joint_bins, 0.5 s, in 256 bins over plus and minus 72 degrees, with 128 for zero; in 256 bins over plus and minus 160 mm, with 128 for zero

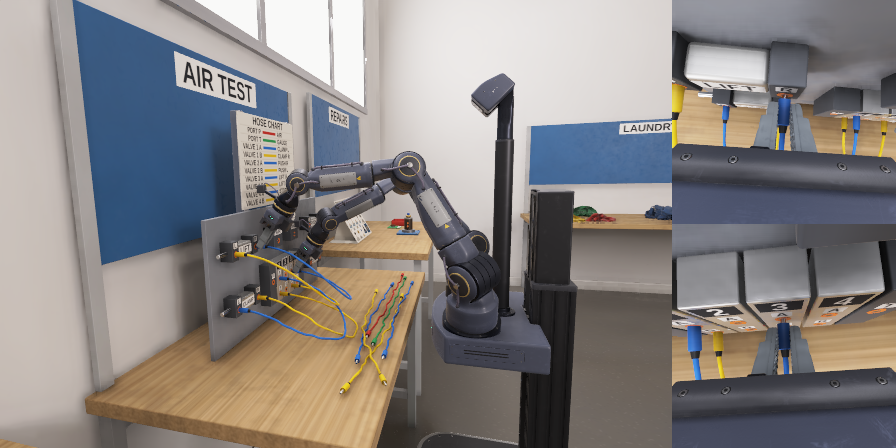R joints -30 51 -11 72 -35 38 43, 666 -22 153, 56 0 -83, 0 -100 0, 12. L joints -38 42 -62 66 28 53 -18, 665 235 295, 56 0 -83, 1 -100 0, 12. Torso joints 468. Base. Camera 99 1299 511, 29 -95 -14, -96 -29 -3

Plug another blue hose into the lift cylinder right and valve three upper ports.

129 129 128 126 128 129 127 0 129 129 129 126 128 128 128 0 128 128 128 128
